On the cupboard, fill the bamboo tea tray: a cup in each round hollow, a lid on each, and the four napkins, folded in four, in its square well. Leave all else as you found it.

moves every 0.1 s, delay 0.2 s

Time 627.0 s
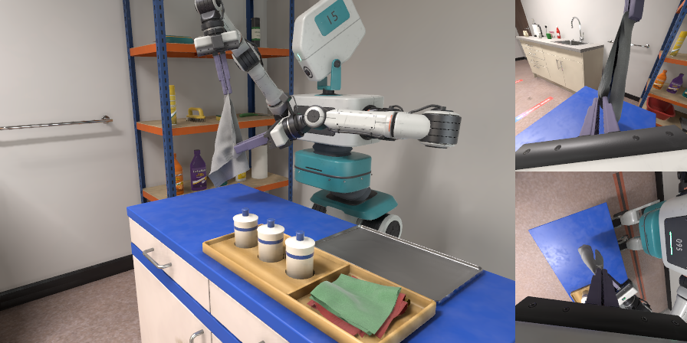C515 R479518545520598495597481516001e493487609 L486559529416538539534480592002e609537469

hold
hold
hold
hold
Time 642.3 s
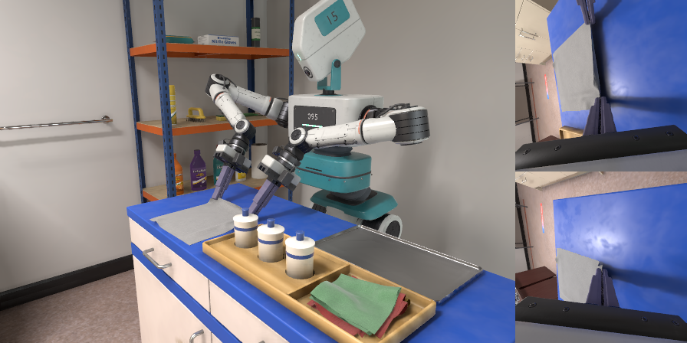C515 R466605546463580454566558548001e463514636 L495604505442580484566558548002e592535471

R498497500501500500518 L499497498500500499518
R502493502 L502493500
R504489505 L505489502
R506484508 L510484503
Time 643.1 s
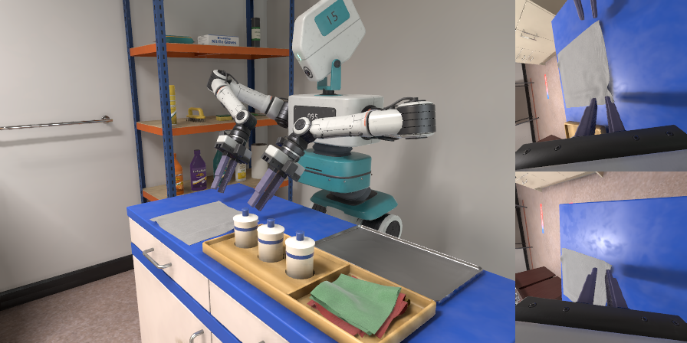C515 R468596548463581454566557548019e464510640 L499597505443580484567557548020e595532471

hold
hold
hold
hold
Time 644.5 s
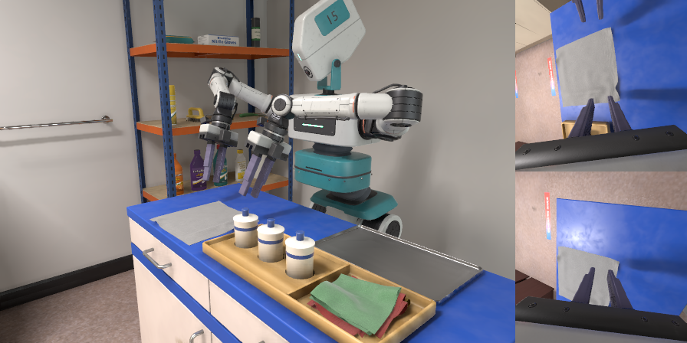C515 R462588543484594469573532560030e465508637 L493587503462593496573533560033e587525474

R483500484506500493500 L483500488506500493505
R481500483506500492500 L481500487506500492500
R479500481506500492505 L479500484506500492500
R479501481506500494500 L479500484506499493500
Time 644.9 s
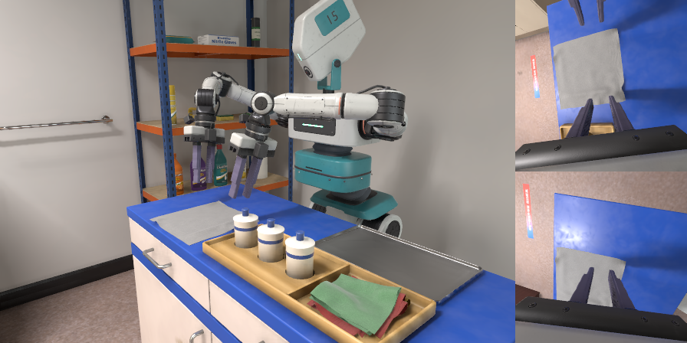C515 R456588537496598479576516563035e465513626 L487587498474596505576517563038e577526477

R480500481505501495500 L480500484505499494500
R485499486503501496500 L486500488503500496500
R492500494 L493500494501500499503
hold
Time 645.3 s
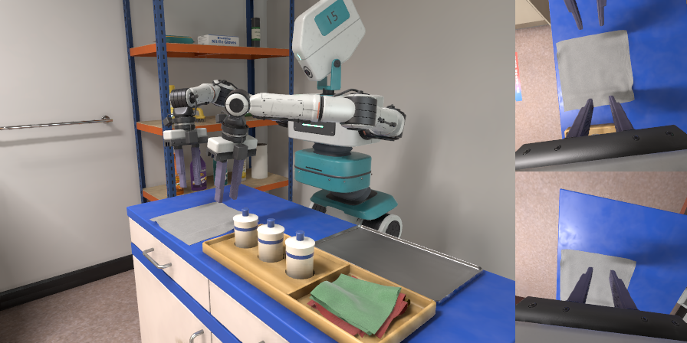C515 R448588529507599489577502564040e469521608 L478587492486598515577502564038e563528485

R499499500500500501500
hold
hold
hold
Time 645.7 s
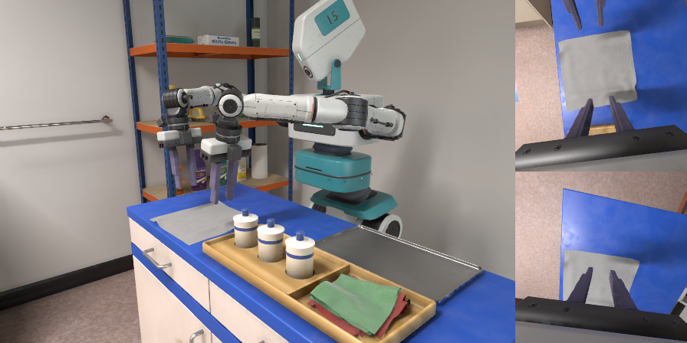C515 R446588528509599490577500564040e470523603 L476587491487598516577500564038e560529486

hold
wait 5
R500508500500501500500 L500509500
R501517500 L500517500
R501522499 L500521499
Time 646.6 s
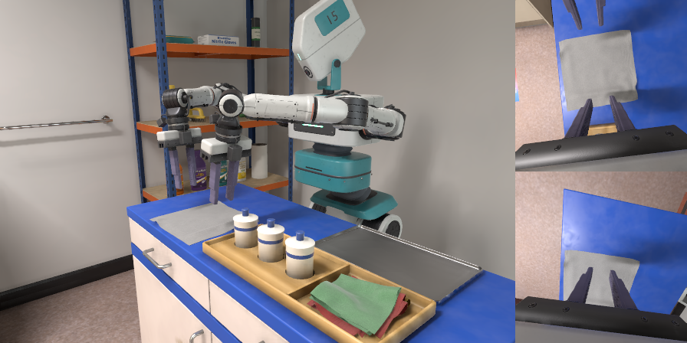C515 R446588528509599490577500564040e470523603 L476587491486598516577501564041e560529486

R501521499 L500521499501501500500
R501520499500501500500e499505500 L500521500
R501520500 L500520500
R502520499499501500500 L500520500
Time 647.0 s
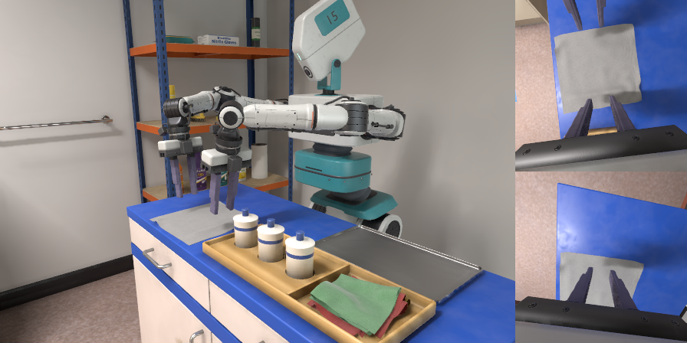C515 R446596527509599490577500563040e469526604 L476596491487598516578500563041e560533485

R501519499 L500519499500501499500
R500511500 L500511499
R500504500 L500504500500500500500
hold
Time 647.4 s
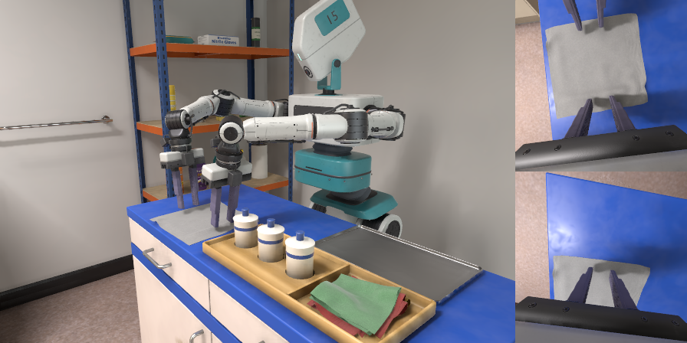C515 R447605527508599489578500562040e468529604 L476604490487598517578500562041e560537485

hold
hold
R501502499 L500502501
R501506499 L499506501
R500508499 L499508501
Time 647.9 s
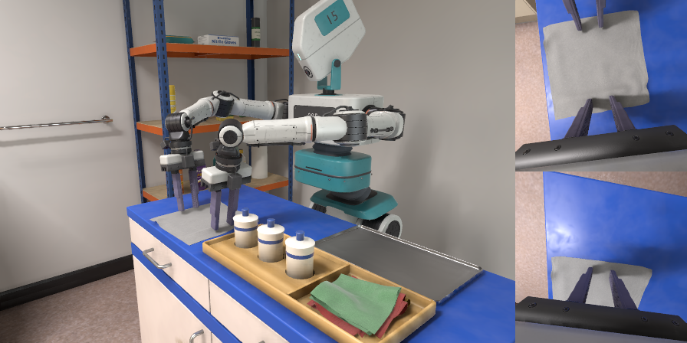C515 R447606527509599489578500562040e468529604 L476605490487598517578500562041e560538485

R500507499 L499506501
R501506500 L500503501500500500497
hold
R500505500
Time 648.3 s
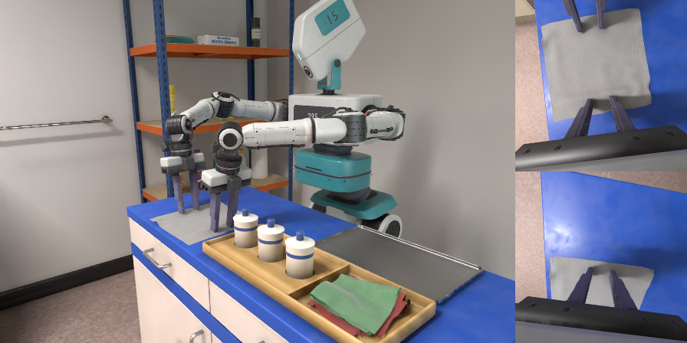C515 R447607527508599489578500562040e468531604 L476607491487598516578500562041e559539485

L500504500500500500509
hold
R500504500
hold
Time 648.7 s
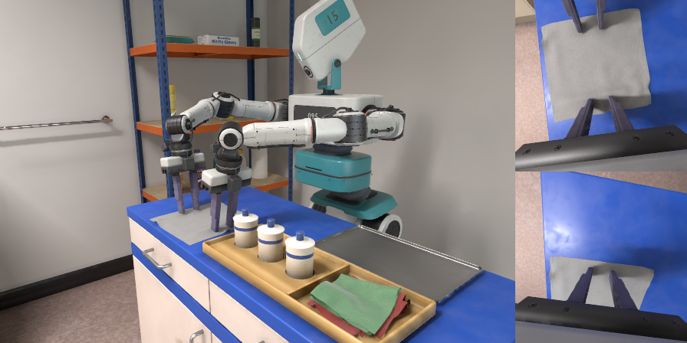C515 R447607527508599489578500562040e468531603 L476607491487598516578500563038e560539485

hold
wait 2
R500504500500500500490 L500504500500500499490
R500504500500500500490 L500504500500500499490
R500504500500500500490 L500504500500500500490
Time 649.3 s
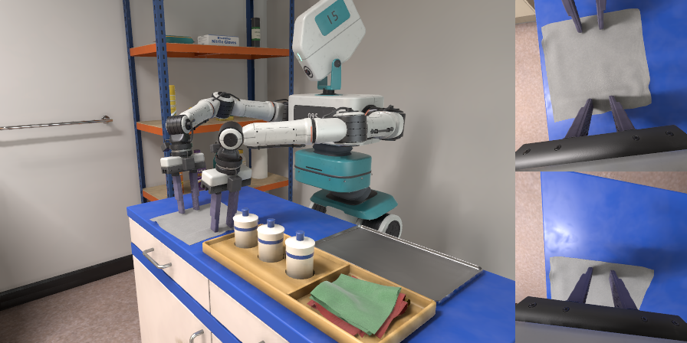C515 R447607527508599489578500562040e468531604 L476607491487598516578500563040e560539485

R500504500500500500490
L500504500500500500496
R499505500 L500503500
hold
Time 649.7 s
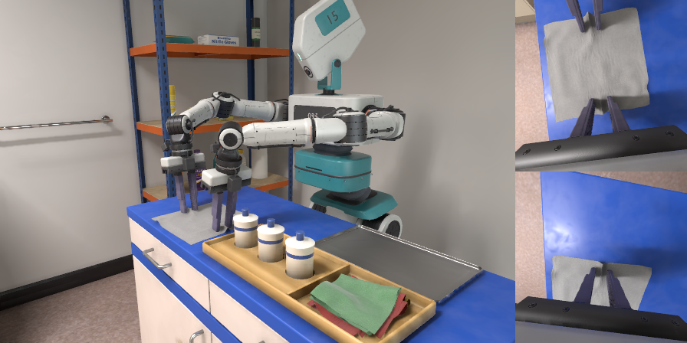C515 R447607527508599489578500562026e468530604 L476607491487598516578500563030e560539485

hold
R500504500500500500490 L500503500501500499490
R500504500500500500490 L500503500501500499490
R499505500500500500495 L500504500500500500496
hold
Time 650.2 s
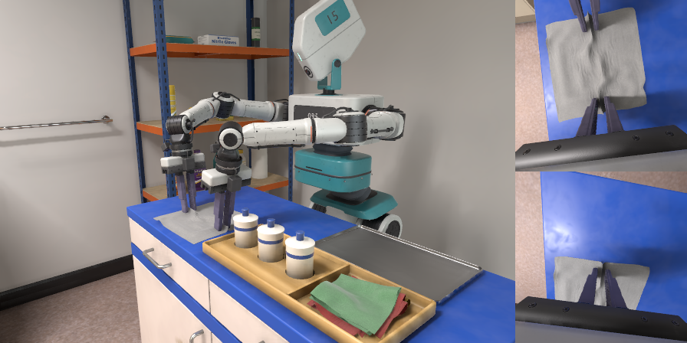C515 R447607527508599489578500562016e468530604 L476607491487598516578500563016e559539485

L500503500
hold
R500504500
hold
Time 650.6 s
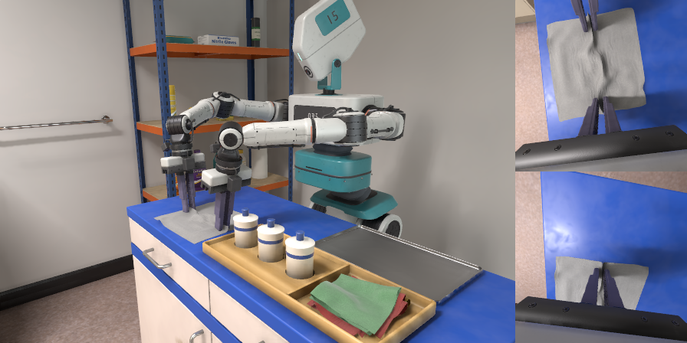C515 R447607527508599489578500562012e468531604 L476607491487598516578500563012e560539485

R499504500500500499494 L500503500500500500494
R499504500500500499494 L500503500500500500494
R500504500500500500494 L500503500500500499495
hold
R500505501 L500504500
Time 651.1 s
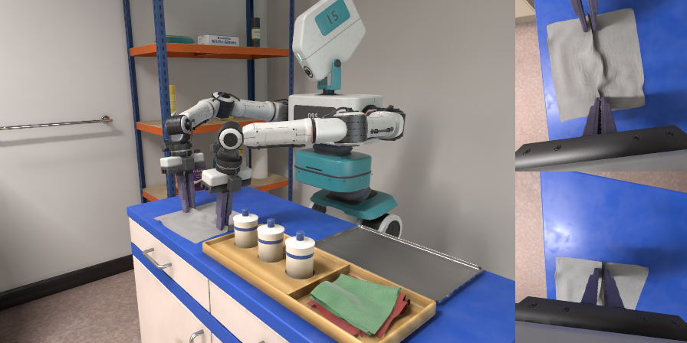C515 R447607527509599489578500562011e468531603 L476607491487598516578500563003e560539485

R500505501501500500495
hold
hold
hold
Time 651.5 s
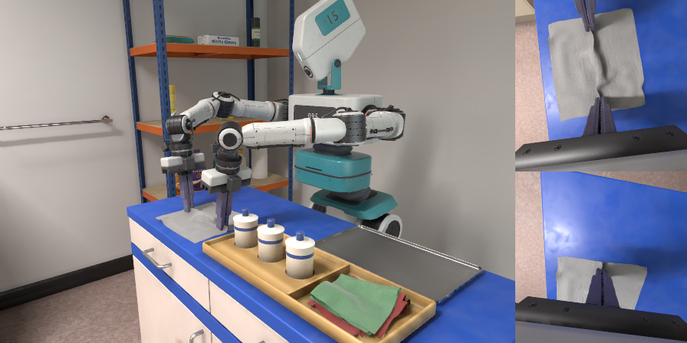C515 R447607526508599489578500562002e468531603 L476607491487598516578500563002e559539485

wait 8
R499498501500500500500 L501497499500500501500
R498492501499500501500 L501491498499500502500
R498486500498500501500 L500485498
R498483500498500501500 L499483498499500502500
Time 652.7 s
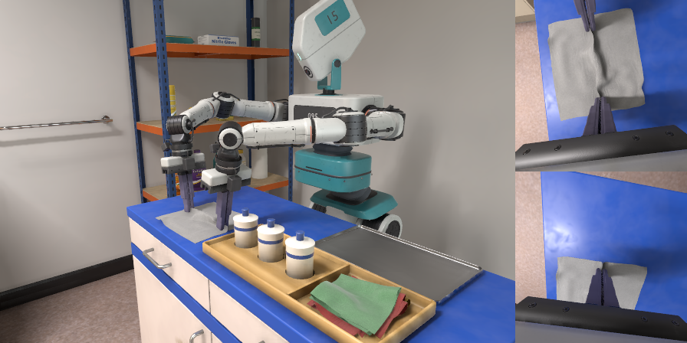C515 R447607527508599489578500562002e468530604 L476607491487598516578500563002e560538485

R497483499499500501500 L498484498498501502500
R497483499499500502500 L498484497498501502500
R497483499497500504500 L497483497497500503500
R496483498495500505500 L497483497496500505500
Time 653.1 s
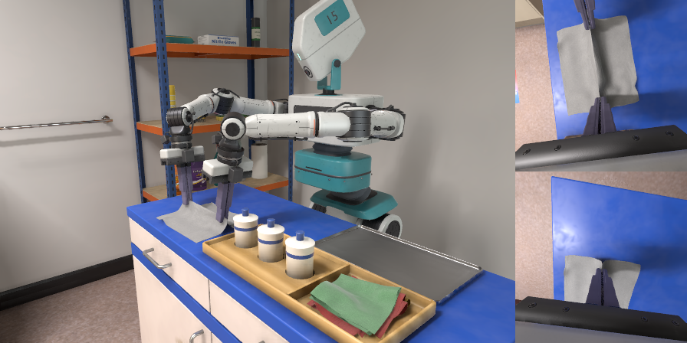C515 R446601527506599487578503562002e468527606 L476600490484598514578504562002e562535484

R496482497495500506500 L496482496495500506500
R495481496495500506500 L495481495495500506500
R494481496495500506500 L495481495495500506500
R493480495495500506500 L494480495495500506500
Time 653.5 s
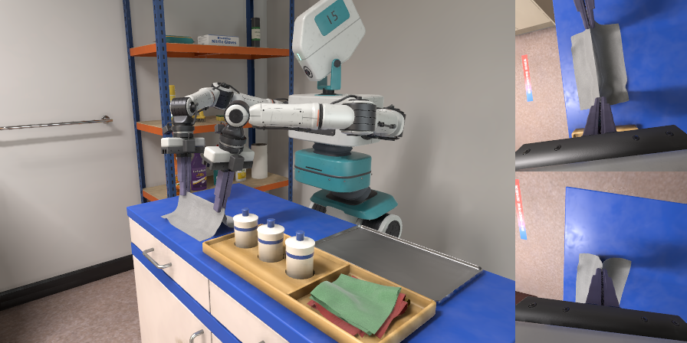C515 R445593526499598481578513562002e467521610 L474592488477597509578513561002e565531483

R492480494496500506500 L493480494495500506500
R492479493495500506500 L492480493495500506500
R492479493495500506500 L491479492495500506500
R491480493495500506500 L491479494496500506500
